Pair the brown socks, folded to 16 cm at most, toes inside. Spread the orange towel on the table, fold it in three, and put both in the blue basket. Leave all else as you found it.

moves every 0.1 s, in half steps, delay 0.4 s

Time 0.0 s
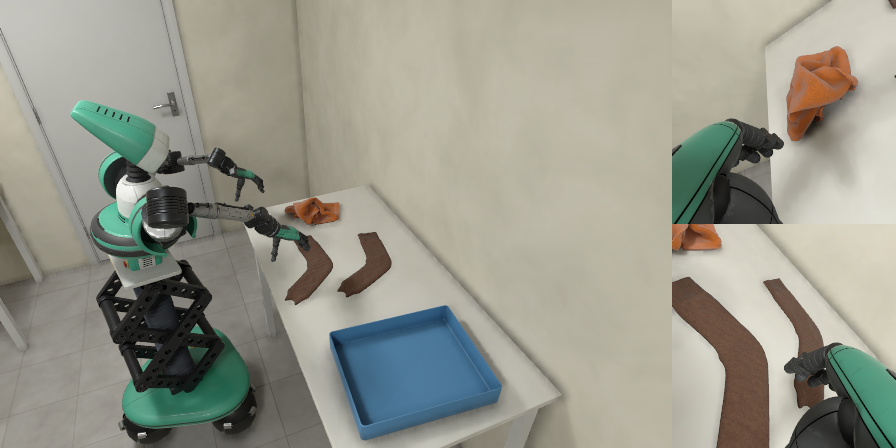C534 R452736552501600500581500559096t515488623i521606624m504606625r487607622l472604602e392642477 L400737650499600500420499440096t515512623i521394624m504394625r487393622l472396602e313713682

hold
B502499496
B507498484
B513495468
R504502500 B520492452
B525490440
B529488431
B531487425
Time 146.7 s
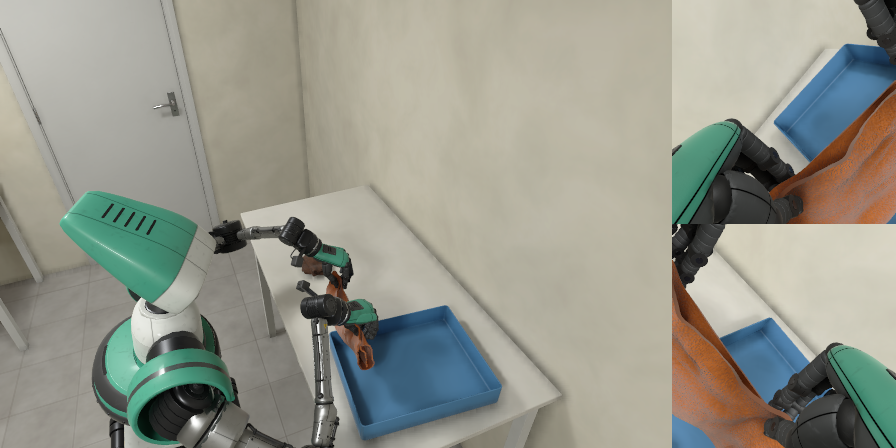C534 R511720446511599508579486559001t518537624i522554627m505552627r488548622l472549610e483726361 L497720489513599500401513501003t516464624i522444627m503447628r487452622l473451609e406711542

B502474500
B501479501
B501485500
B501490500
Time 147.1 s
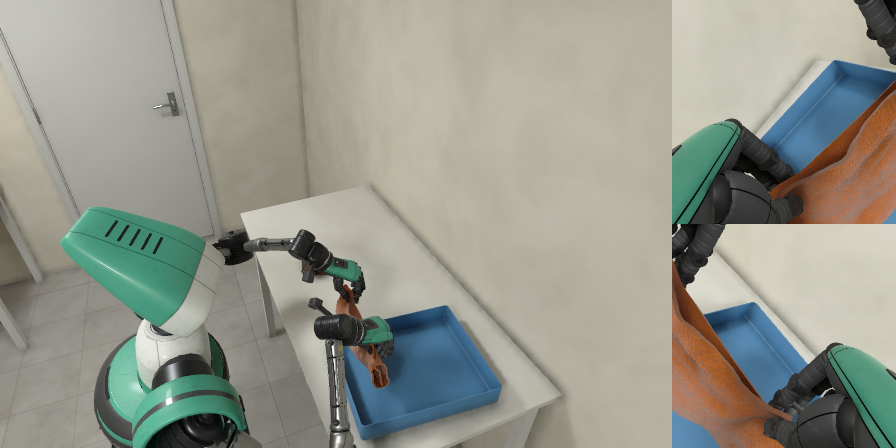C534 R519720432511599508579486560001t518537624i522554627m505552627r488548622l472549610e492726346 L505720475513599500401513501003t516464624i522444627m503447628r487452622l473451609e414711526

hold
hold
hold
hold
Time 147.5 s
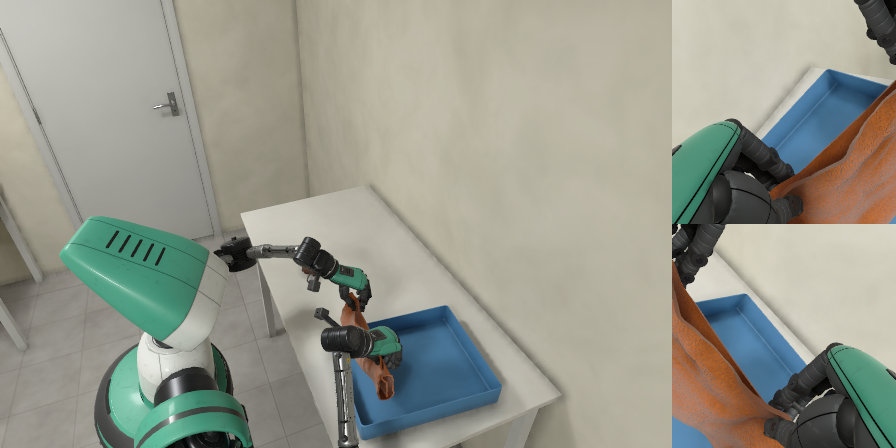C534 R522720425511599508579486560001t518537624i522554627m505552627r488548622l472549610e495726338 L508720468513599500401513501003t516464624i522444627m503447628r487452622l473451609e418711518

hold
hold
hold
hold
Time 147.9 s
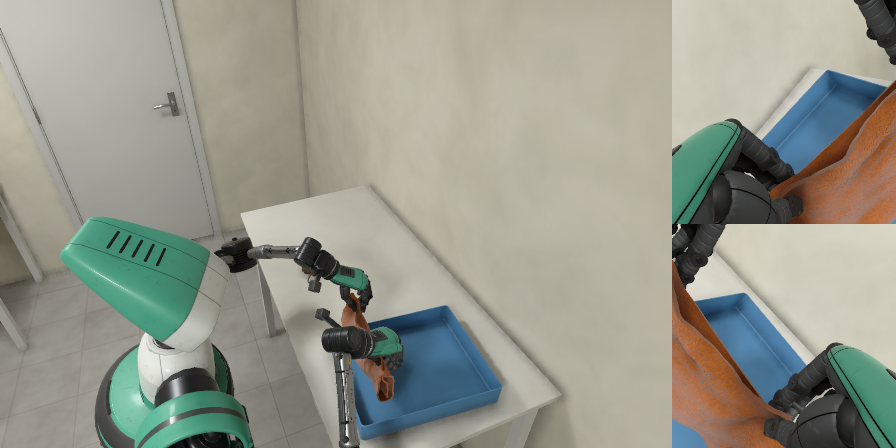C534 R522720425511599508579486560001t518537624i522554627m505552627r488548622l472549610e496726337 L509720468513599500401513501003t516464624i522444627m503447628r487452622l473451609e419711517

hold
R496506500 L497506499
R493514499 L495514498
R488528496500502500500 L490528497500502500500
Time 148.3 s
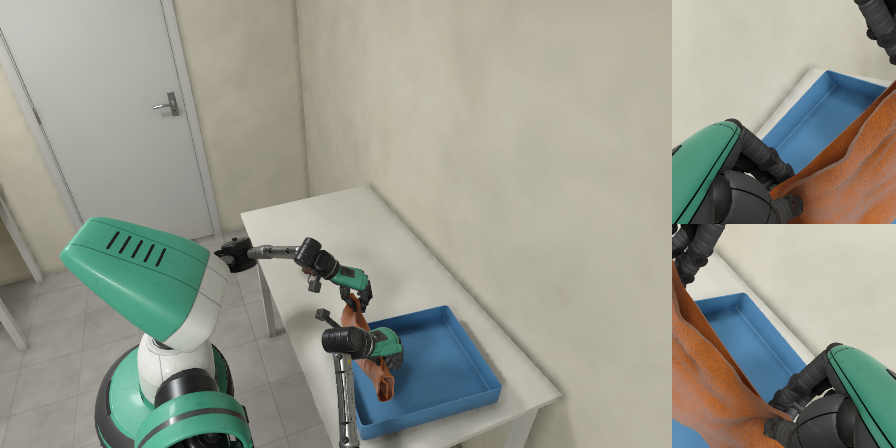C534 R523720424511599508579486560001t518537624i522554627m505552627r488548622l472549610e496726337 L509720468513599500401513501003t516464624i522444627m503447628r487452622l473451609e418711517

R482538499 L486538497499504498500
R480552498500502500500 L483552496
R482560499501502502500 L486562497499502498500
R488568498 L492570497500502500500
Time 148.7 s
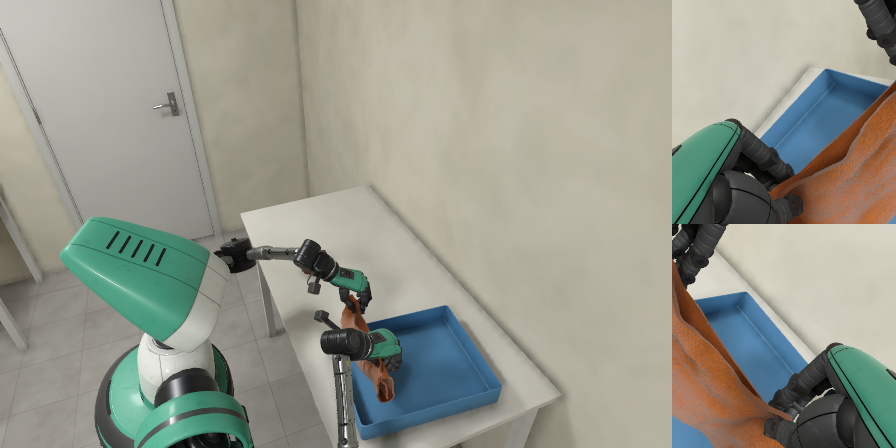C534 R522722424511599508579486560001t518537624i522554627m505552627r488548622l472549610e496726336 L508722468513599500401513501003t516464624i522444627m503447628r487452622l473451609e418712517

R496570502 L500572500
R509572505500502500500 L510572504501502502500
R521570509499502503500 L523572508
R534566510498500505500 L534566510500500504500
